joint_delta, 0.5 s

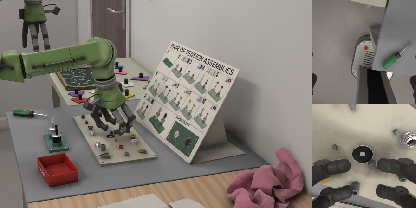R joints 0 7 19 72 155 104 25, 562 -162 24, 20 13 -97, -55 84 0, 29, tips 18 -22 131, 18 23 131, -18 22 131, -18 -22 131. L joints 0 -51 88 80 110 159 -148, 369 198 201, 0 0 -100, 20 -98 0, 126, tips 18 74 147, 18 -74 147, -18 -74 147, -18 74 147. Torso joints 802. Base. Camera 261 -1535 587, 28 90 -32, 96 -29 2

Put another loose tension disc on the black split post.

R500503491493509482506501t500499500i500500500m500500500r500500500 B500500500
